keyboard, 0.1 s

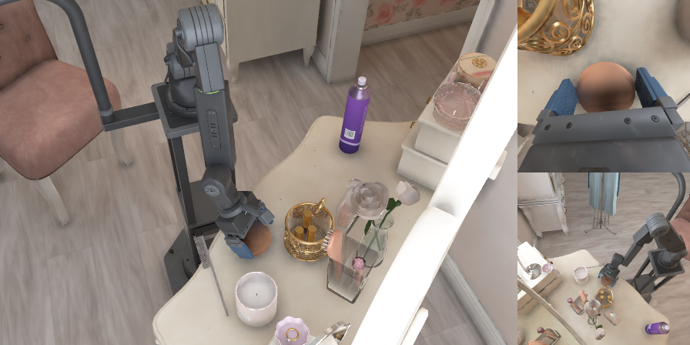R -10 1073 649, 45 87 -22, -44 0 -90, 93. Camera 1095, 0 79 61, 100 0 0

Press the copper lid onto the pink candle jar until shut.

> x13
